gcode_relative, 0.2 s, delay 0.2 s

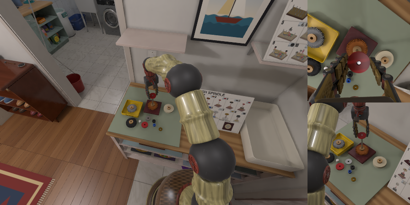R 697 231 1024, 2 -5 -100, 40 -92 6, 52. Camera 55 198 1769, 60 2 -80, 4 -100 0

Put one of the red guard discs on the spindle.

G91 G1 X-0.1 Y-0.8 Z-19.1 A1.3 B0.6 C0.0 S42.9
